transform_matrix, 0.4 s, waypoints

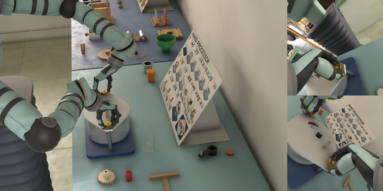R 415 -104 135, 0 -1 -100, 89 45 -1, 26, tips 12 18 105, 21 58 106, 5 57 105. L 413 106 135, 0 1 -100, 89 45 0, 27, tips 15 -18 105, 20 -58 105, 6 -58 105. Base. Camera 401 -1394 1082, 9 83 -55, 99 -13 -4
right matrix: -0.453 0.892 -0.004 0.415 0.892 0.453 -0.011 -0.104 -0.008 -0.008 -1.000 0.135; gripper: 0.026; thumb: 0.012 0.018 0.105; index: 0.021 0.058 0.106; middle: 0.005 0.057 0.105
left matrix: -0.449 0.893 0.000 0.413 0.893 0.449 0.010 0.106 0.009 0.004 -1.000 0.135; gripper: 0.027; thumb: 0.015 -0.018 0.105; index: 0.020 -0.058 0.105; middle: 0.006 -0.058 0.105
base: 0.000 0.000 0.000

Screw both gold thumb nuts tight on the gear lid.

right matrix: -0.958 0.288 -0.003 0.414 0.288 0.958 -0.008 -0.104 0.001 -0.009 -1.000 0.136; gripper: 0.039; thumb: 0.013 0.013 0.104; index: 0.020 0.065 0.105; middle: 0.006 0.065 0.105
left matrix: -0.959 0.282 -0.002 0.412 0.282 0.959 0.004 0.108 0.003 0.003 -1.000 0.135; gripper: 0.039; thumb: 0.013 -0.014 0.104; index: 0.020 -0.065 0.105; middle: 0.006 -0.065 0.105
